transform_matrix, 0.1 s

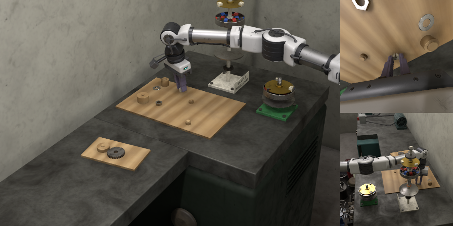R 889 -234 889, -11 -13 -99, 76 -65 0, 17. Base. Camera 420 1455 1856, 25 -81 -52, -96 -27 -3
matrix: 0.642 0.758 -0.114 0.889 0.747 -0.652 -0.128 -0.234 -0.171 -0.003 -0.985 0.889; gripper: 0.017
base: 0.000 0.000 0.000

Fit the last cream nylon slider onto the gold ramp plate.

matrix: 0.643 0.758 -0.114 0.889 0.747 -0.653 -0.128 -0.234 -0.172 -0.003 -0.985 0.889; gripper: 0.010
